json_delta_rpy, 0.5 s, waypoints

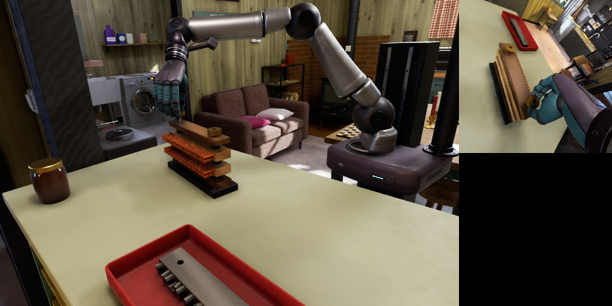R 569 -280 1125, 0 0 -100, 74 67 0, 25, tips 15 28 123, 22 68 126, 4 67 125, -12 63 122, -28 66 109. Base. Camera 916 449 1294, -54 -77 -35, -81 59 -4

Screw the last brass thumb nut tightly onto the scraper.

{"arm": {"position": {"x": -0.3, "y": -0.7, "z": -6.3}, "grip": 0.10, "thumb": {"thumb_x": 2.6, "thumb_y": 16.1, "thumb_z": -4.2}, "index": {"index_x": -0.8, "index_y": -12.6, "index_z": -3.3}, "middle": {"middle_x": 0.2, "middle_y": -3.9, "middle_z": -1.2}, "ring": {"ring_x": 0.0, "ring_y": 0.9, "ring_z": 0.2}, "little": {"little_x": 0.1, "little_y": 0.5, "little_z": 0.0}}, "base": {"forward": -0.6, "left": 0.2, "turn_left": 0.0}}
